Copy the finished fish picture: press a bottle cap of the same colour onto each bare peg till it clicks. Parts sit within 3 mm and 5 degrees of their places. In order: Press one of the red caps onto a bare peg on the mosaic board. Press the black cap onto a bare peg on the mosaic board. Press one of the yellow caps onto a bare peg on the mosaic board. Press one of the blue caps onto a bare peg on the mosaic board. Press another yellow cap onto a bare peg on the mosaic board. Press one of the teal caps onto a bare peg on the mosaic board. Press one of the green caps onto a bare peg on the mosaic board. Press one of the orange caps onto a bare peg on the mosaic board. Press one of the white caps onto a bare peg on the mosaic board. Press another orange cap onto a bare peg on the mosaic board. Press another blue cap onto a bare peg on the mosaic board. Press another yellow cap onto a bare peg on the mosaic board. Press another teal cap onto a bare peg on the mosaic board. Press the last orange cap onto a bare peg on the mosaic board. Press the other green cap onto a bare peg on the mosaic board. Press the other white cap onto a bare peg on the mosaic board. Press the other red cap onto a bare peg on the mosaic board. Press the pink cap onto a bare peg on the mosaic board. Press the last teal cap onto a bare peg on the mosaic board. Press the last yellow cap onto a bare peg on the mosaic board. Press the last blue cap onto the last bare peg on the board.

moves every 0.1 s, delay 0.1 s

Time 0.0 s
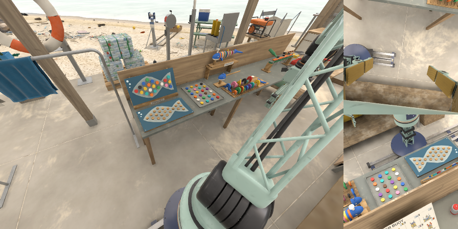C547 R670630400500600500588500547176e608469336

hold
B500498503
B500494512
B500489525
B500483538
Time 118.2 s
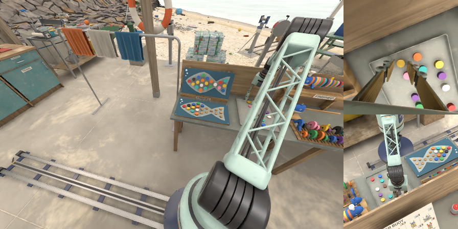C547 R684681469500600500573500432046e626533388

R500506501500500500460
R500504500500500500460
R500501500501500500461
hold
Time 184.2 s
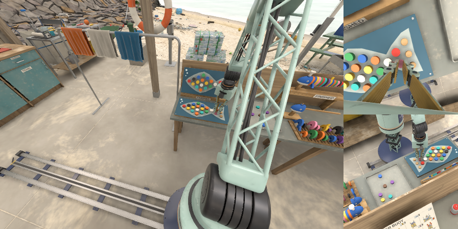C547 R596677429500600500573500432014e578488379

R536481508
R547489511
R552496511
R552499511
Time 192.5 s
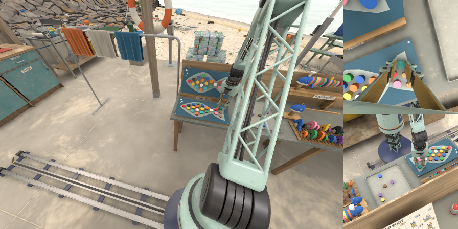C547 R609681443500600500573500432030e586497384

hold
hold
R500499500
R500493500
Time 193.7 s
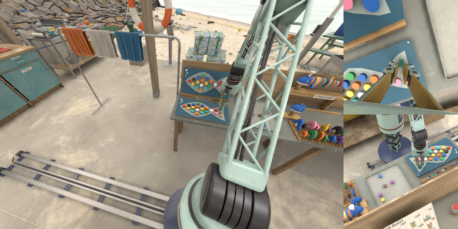C547 R609678443500600500573500432014e586495383

R500507500
R500507500
R500511500
R500514500
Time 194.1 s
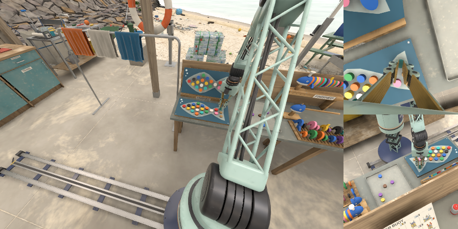C547 R609680444500600500573500432014e586496384

R500516500
R500516500
hold
hold
R500502500
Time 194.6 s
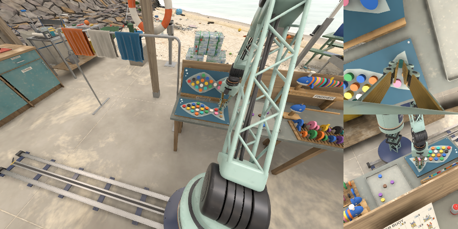C547 R609680444500600500573500432014e586497384

R502489500500500500532
R511478500
R522473501
R536481502
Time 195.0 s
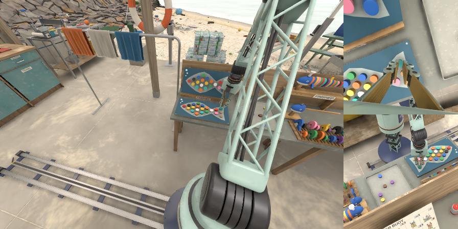C547 R612674443500600500573500432017e586494381

R546489502
R552495501
R554499501
R553500501
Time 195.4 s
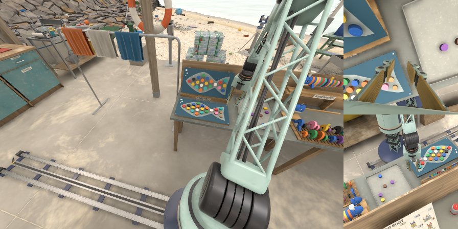C547 R631670444499600500573501432046e595494377

R553501502
R553501502
R553501501
R552501501
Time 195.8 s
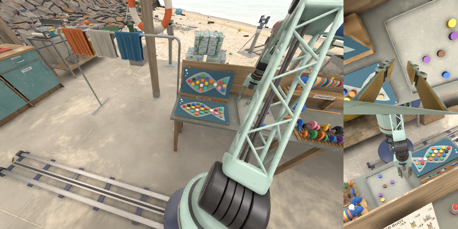C547 R653670445498600500573501432046e608500376

R553500502
R553501502
R553501502
R552501501
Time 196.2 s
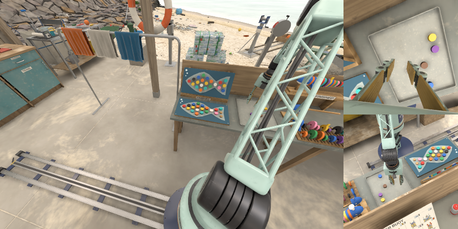C547 R675670446498600499573501432046e620508374

R553501502
R553502502
R552504502
R548509502
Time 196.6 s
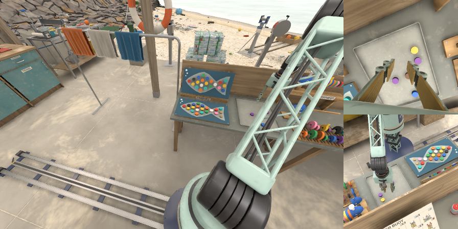C547 R697670447498600499573501432046e632519373

R542515501
R528519501
R515518501
R505512501
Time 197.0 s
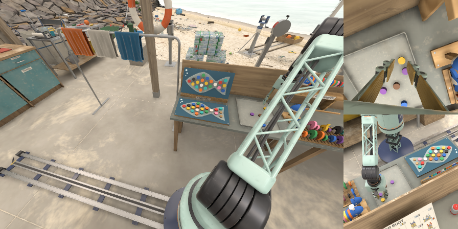C547 R712676447498600499573501432046e642532373

hold
hold
hold
R500507501
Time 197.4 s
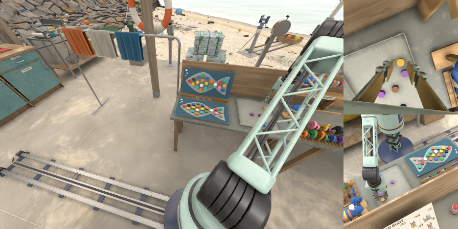C547 R713678447499600500573500432046e643533374

R499513501
R499515500
R500511500500500500460
R501506500500500500460
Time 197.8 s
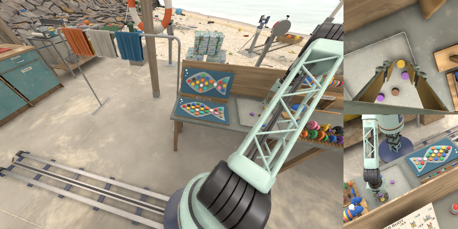C547 R713683447499600500573500432046e643536375

R500504500500500500460
hold
R500500500500500499465
hold
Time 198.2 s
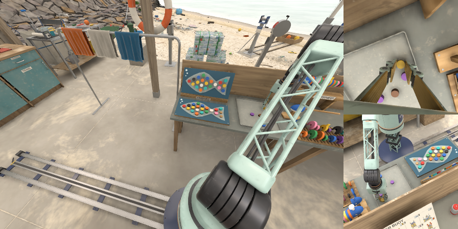C547 R713684447500600500573500432030e644537375

hold
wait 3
R498488500
R492476499
R478466497
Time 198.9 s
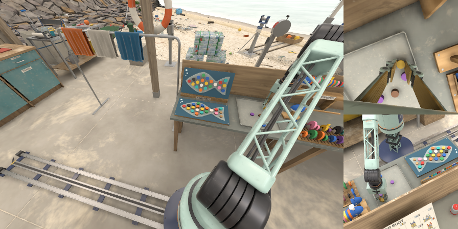C547 R712683447500600500573500432029e643536375

R463470495
R451479493499500501500
R445489493
R443497492
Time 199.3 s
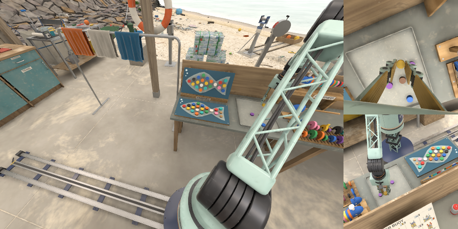C547 R699671446501600501573500432029e634519372

R442499492
R443499492499500502500
R443500493
R443500492
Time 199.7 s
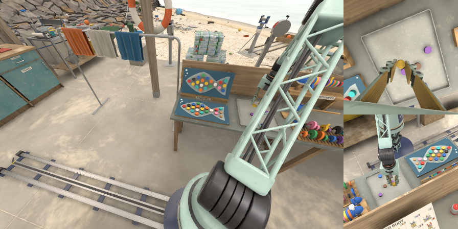C547 R675670442502600501573499432029e621506372

R442501492
R442501492
R443500493
R443500493
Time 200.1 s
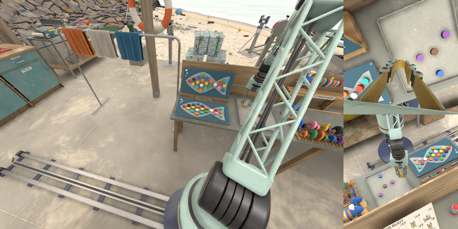C547 R652670438502600501573500432029e608497372

R442500492
R442501492
R444501492
R447505493
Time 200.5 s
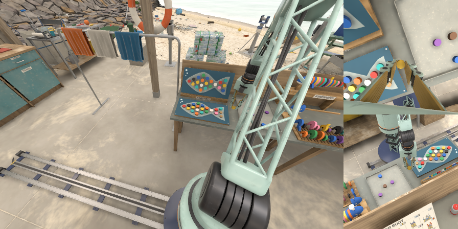C547 R628670435501600501573499432029e595490373

R453509494
R466514496
R480516498
R491511499
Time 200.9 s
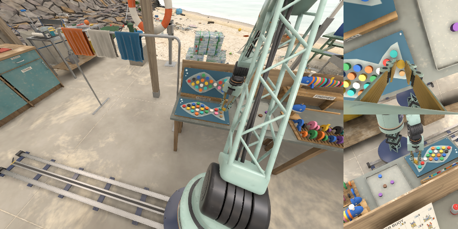C547 R609673432502600500573499432029e585487376

hold
hold
hold
R500505500
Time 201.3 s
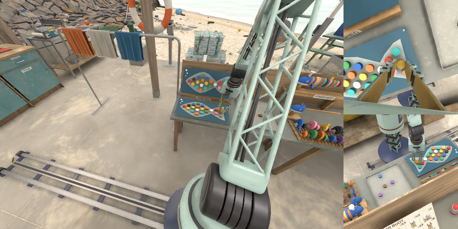C547 R606676432500600500573500432029e584489377

R500509500
R500511500
R500509500
R500508500
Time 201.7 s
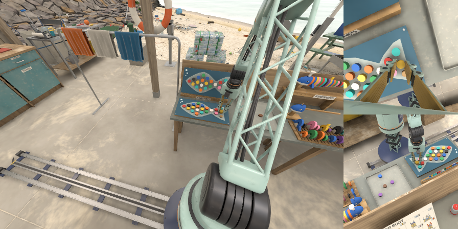C547 R606679432500600500573500432029e585491379

R500509500
R500508500
R500509500
hold
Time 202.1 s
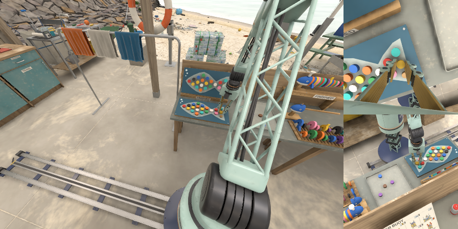C547 R606681432500600500573500432029e586493380

R500509500
hold
R500509500
R500508500
R500503500
R500498500
hold
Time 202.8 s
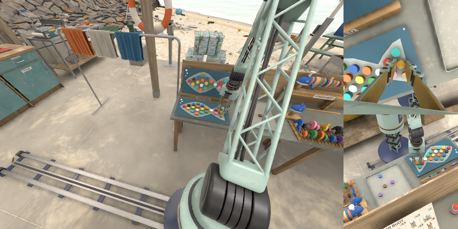C547 R606681432500600500573500432029e586493380

R500498500
hold
hold
R500501500
R500502500500500500510
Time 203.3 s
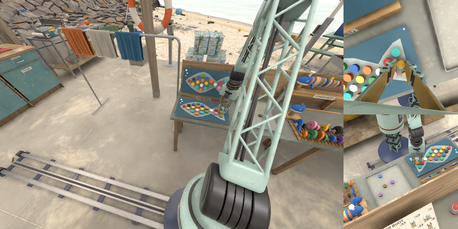C547 R606680432500600500573500432029e585492380

R500502500500500500505
hold
hold
R500499500
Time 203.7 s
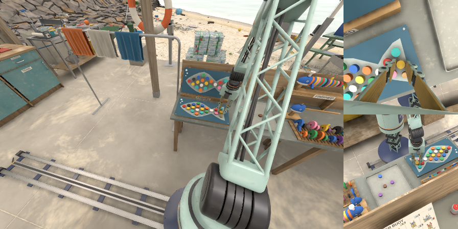C547 R606681432500600500573500432035e586493380

R500493500
R500488500500500500479
R500490500
R500497500
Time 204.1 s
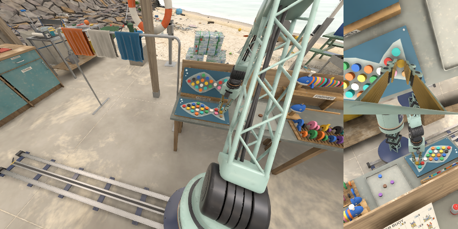C547 R606678432500600500573500432019e585491379

hold
hold
R500503500
R500506500
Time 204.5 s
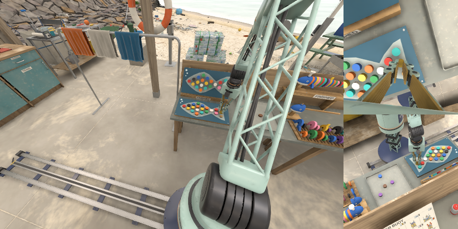C547 R606678432500600500573500432014e585490378

R500507500
R500506500
R500507500
R500510500
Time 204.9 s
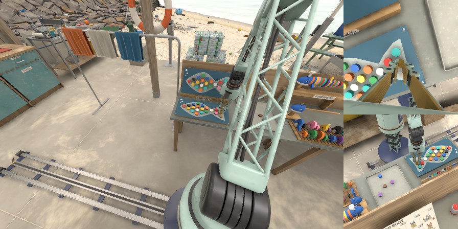C547 R606679432500600500573500432014e585492380

R500514500
R500516500
R500516500
hold
hold
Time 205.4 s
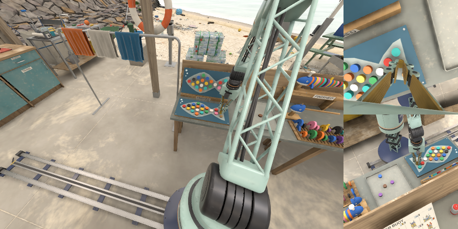C547 R606680433500600500573500432014e586492380

R500502500
R502489499500500500532
R510478496
R521473491
R534481486
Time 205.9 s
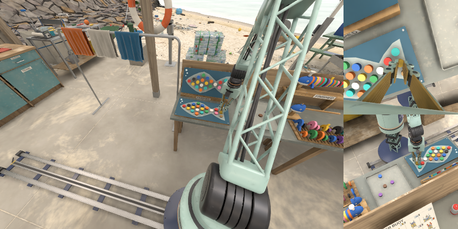C547 R608675432500600500573500432020e585489377

R543489481
R549496480
R550498479
R550500479
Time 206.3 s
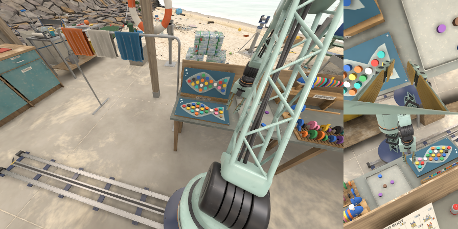C547 R624670425499600501573501432046e595485369

R550500479
R550500479
R550501479
R550501479
